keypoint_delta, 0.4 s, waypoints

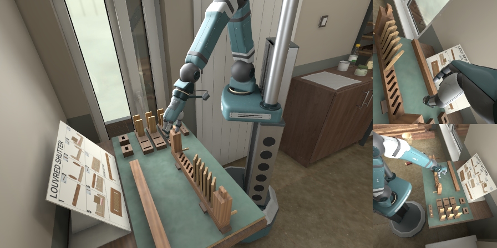R -77 437 633, -13 99 8, -56 -1 -83, 29, tips 15 16 125, 15 77 125, 7 44 74. Base. Camera 649, -3 53 85, 100 5 0

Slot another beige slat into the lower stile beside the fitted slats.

R400500608519500505492500518t500500500i500501500m500500499 B500500500
